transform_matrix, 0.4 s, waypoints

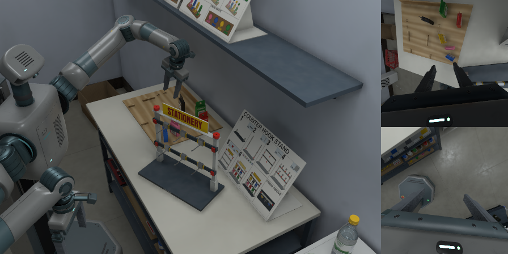R 354 -408 1014, 0 0 -100, 0 -100 0, 128. L 521 423 1067, -21 21 -96, 79 -55 -29, 56. Base. Camera 800 -1083 1999, -10 80 -60, 99 12 0
right matrix: 1.000 -0.001 -0.002 0.354 -0.001 -1.000 -0.001 -0.408 -0.002 0.001 -1.000 1.014; gripper: 0.128
left matrix: 0.582 0.787 -0.206 0.521 0.812 -0.546 0.207 0.423 0.050 -0.288 -0.956 1.067; gripper: 0.056
base: 0.000 0.000 0.000

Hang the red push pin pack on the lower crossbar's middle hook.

right matrix: 1.000 -0.001 -0.001 0.354 -0.001 -1.000 -0.001 -0.408 -0.001 0.001 -1.000 1.014
left matrix: 0.174 0.942 -0.286 0.579 0.950 -0.083 0.302 0.467 0.261 -0.324 -0.909 1.017; gripper: 0.064
